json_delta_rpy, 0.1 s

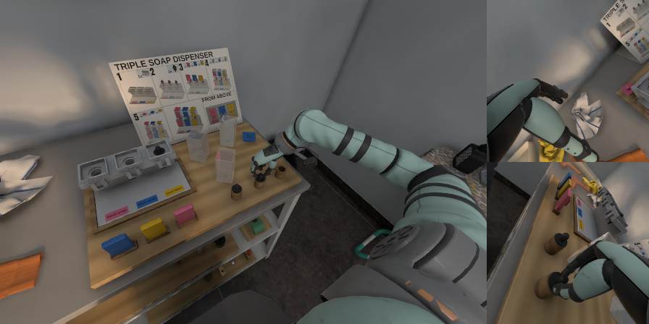R 403 -304 911, 0 0 -100, 42 91 0, 5, tips 13 27 105, 13 54 105, 6 36 63. L 497 262 1241, 0 0 -100, -100 0 0, 81, tips 13 10 103, 18 -89 104, 3 -90 105. Base. Head -31 41. Camera 128 -44 1370, 56 -39 -74, -51 -86 6

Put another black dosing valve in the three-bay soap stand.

{"right": {"position": {"x": 0.0, "y": 0.1, "z": 0.3}, "grip": 0.00}}
